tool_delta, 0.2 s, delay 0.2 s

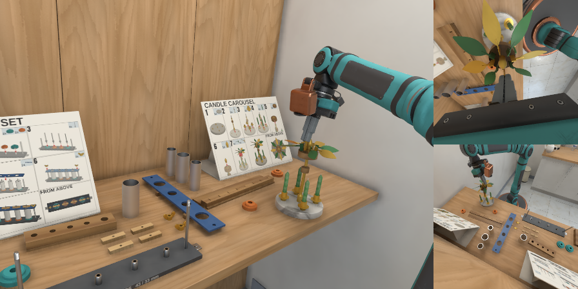R 291 273 944, -22 96 -19, 67 0 -74, 1. Camera 517, 3 32 95, 100 -8 0

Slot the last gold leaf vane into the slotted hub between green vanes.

R501501506500500500499
